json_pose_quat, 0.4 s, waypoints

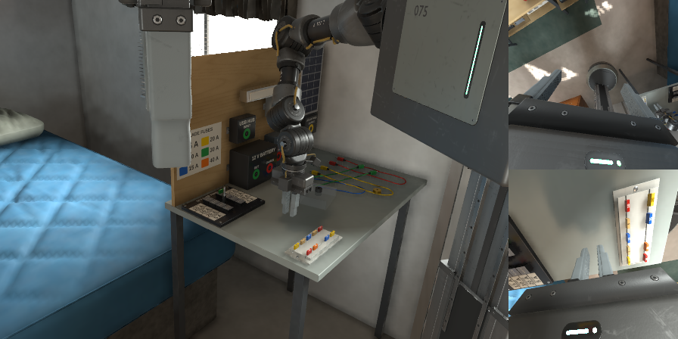R 179 -448 874, 0 0 -100, -59 80 0, 16. L 564 290 1370, 0 0 -100, 0 -100 0, 110. Base. Camera 581 582 1453, -25 -89 -38, -97 25 5
{"right": {"position": [0.179, -0.448, 0.874], "rotation": [0.001, 0.313, -0.950, 0.001], "gripper": 0.016}, "left": {"position": [0.564, 0.290, 1.370], "rotation": [0.000, 1.000, 0.000, 0.000], "gripper": 0.110}, "base": [0.000, 0.000, 0.000]}

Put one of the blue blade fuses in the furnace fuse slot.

{"right": {"position": [0.142, -0.385, 0.850], "rotation": [0.001, 0.313, -0.950, 0.000]}}
